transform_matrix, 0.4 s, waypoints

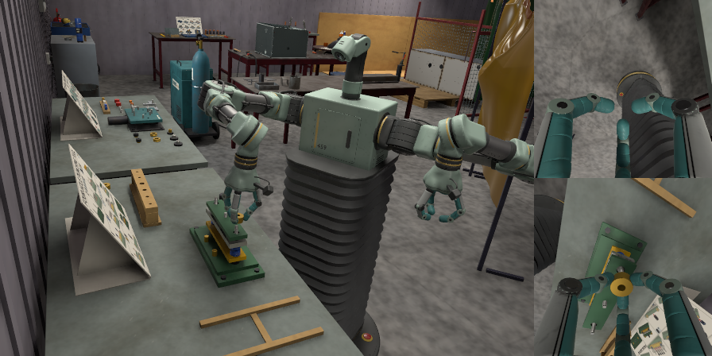R 556 -46 180, 9 -6 -99, 81 -58 10, 25, tips 0 -23 146, 17 9 145, -16 9 145. L 287 397 231, 0 -1 -100, 87 -49 0, 27, tips 0 21 132, 19 -11 133, -19 -11 133. Base. Camera 1349 572 753, -76 -51 -41, -58 81 7
right matrix: 0.586 0.805 0.087 0.556 0.810 -0.584 -0.055 -0.046 0.006 0.103 -0.995 0.180; gripper: 0.025; thumb: 0.000 -0.023 0.146; index: 0.017 0.009 0.145; middle: -0.016 0.009 0.145
left matrix: 0.494 0.869 -0.004 0.287 0.869 -0.494 -0.006 0.397 -0.007 -0.001 -1.000 0.231; gripper: 0.027; thumb: 0.000 0.021 0.132; index: 0.019 -0.011 0.133; middle: -0.019 -0.011 0.133
base: 0.000 0.000 0.000

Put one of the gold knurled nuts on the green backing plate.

right matrix: 0.586 0.805 0.093 0.555 0.810 -0.584 -0.053 -0.047 0.012 0.107 -0.994 0.173; gripper: 0.010; thumb: 0.000 -0.006 0.138; index: -0.003 -0.002 0.133; middle: 0.004 -0.002 0.133
left matrix: 0.494 0.869 -0.004 0.286 0.869 -0.494 -0.006 0.397 -0.007 0.000 -1.000 0.231
